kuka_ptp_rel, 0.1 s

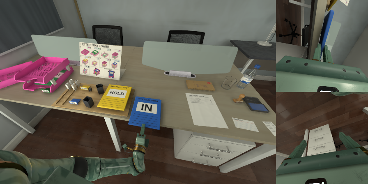R joints -45 -3 19 122 39 -59 -8, 169 -327 725, 41 0 -91, -2 100 -1, 110. L joints 19 10 -69 58 -61 -84 61, 477 116 763, 99 15 2, -2 -1 100, 10. Torso joints 364. Base. Head 20 44. Camera 134 28 1404, 68 25 -69, 34 -94 0

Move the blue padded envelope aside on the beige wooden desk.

R: PTP_REL {A1 0.05, A2 0.02, A3 0.01, A4 -0.03, A5 0.01, A6 -0.06, A7 0.03}
L: PTP_REL {A1 0.09, A2 -0.23, A3 0.00, A4 -0.50, A5 -0.10, A6 0.04, A7 0.25}
L: GRIP(7.6)
